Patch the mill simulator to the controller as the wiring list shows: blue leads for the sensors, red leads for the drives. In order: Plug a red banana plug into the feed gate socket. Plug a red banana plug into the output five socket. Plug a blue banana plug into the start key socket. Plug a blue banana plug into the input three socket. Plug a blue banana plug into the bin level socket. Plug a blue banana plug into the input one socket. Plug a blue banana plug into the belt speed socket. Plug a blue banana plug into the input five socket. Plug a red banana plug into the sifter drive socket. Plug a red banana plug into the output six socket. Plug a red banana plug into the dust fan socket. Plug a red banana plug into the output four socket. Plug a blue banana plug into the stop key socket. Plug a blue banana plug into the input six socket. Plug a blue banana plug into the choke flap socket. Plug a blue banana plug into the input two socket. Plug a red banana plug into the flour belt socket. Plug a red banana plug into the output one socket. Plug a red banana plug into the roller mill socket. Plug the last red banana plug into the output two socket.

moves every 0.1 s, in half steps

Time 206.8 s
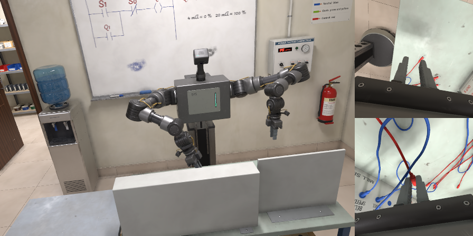C523 R512704549539591486535500594011e433616580 L627687598500600500508500400025e673600633

R375450450501564504500e428462540
R376450445500564500500e427472543
R376452439499564498500e436476542
R380454434495564496500
R382456430492562496500
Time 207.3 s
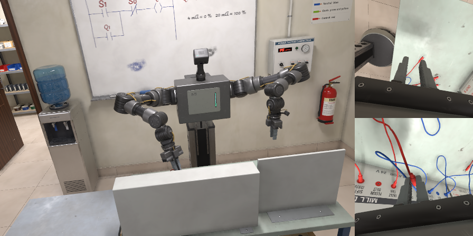C523 R482692536526591468578500562011e416609591 L627687598500600500508500400025e673600633

R381456426489560495500
R382460423490558497500e470492524
R388466421492554499500e488492511
R399472420493548498500e503492500
R426484425494540499500
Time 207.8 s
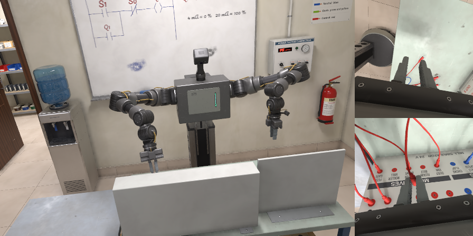C523 R454683517510588453598499520011e410607596 L627687598500600500508500400025e674600633

R456492436496528501500
R483498460498514501500
R495500484498506501500
hold
hold
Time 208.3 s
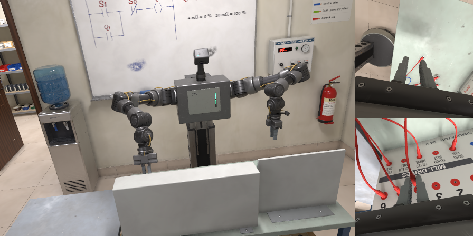C523 R448682508503587450600500506011e413608593 L627687598500600500508500400025e673600633

hold
hold
hold
hold
hold
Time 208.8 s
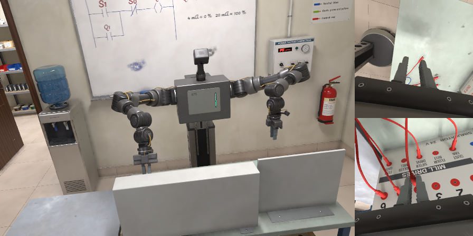C523 R448682508503587450600500506011e413608593 L627687598500600500508500400025e673600633

hold
hold
hold
hold
hold
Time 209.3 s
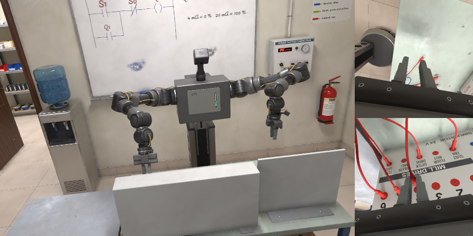C523 R448682508503587450600500506011e413608593 L627687598500600500508500400025e673600633

hold
hold
hold
hold
R499500496
